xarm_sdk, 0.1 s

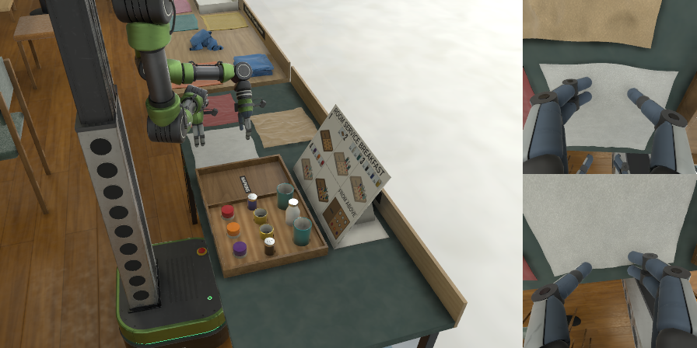R 196 187 56, 0 -1 -100, 1 -100 1, 51, tips 0 -35 145, 12 33 146, -12 33 147. L 389 192 57, 0 1 -100, 1 -100 -1, 50, tips 0 34 146, 12 -33 147, -12 -33 147. Base. Camera 105 -1379 1135, 17 76 -63, 98 -22 -1
right.set_servo_cartesian([195.8, 186.7, 56.5, 179.3, 0.0, 0.7])
right.set_gripper_position(342)
right.move_thumb(0.0, -34.7, 145.2)
right.move_index(11.5, 33.4, 146.1)
right.move_middle(-11.5, 33.0, 147.1)
left.set_servo_cartesian([388.8, 191.8, 57.0, -179.3, 0.1, 0.6])
left.set_gripper_position(339)
left.move_thumb(0.0, 34.1, 145.6)
left.move_index(11.5, -33.4, 146.7)
left.move_middle(-11.5, -33.4, 146.7)
base.move(0.0, 0.0, 0.0)

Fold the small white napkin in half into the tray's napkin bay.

right.set_servo_cartesian([195.6, 186.2, 34.7, 179.3, 0.0, 0.7])
right.set_gripper_position(347)
right.move_thumb(0.0, -35.3, 145.4)
right.move_index(11.5, 33.7, 145.8)
right.move_middle(-11.5, 32.9, 146.6)
left.set_servo_cartesian([388.5, 192.1, 35.1, -179.1, -0.1, 0.7])
left.set_gripper_position(336)
left.move_thumb(0.0, 33.8, 145.6)
left.move_index(11.5, -33.9, 146.5)
left.move_middle(-11.5, -33.9, 146.5)
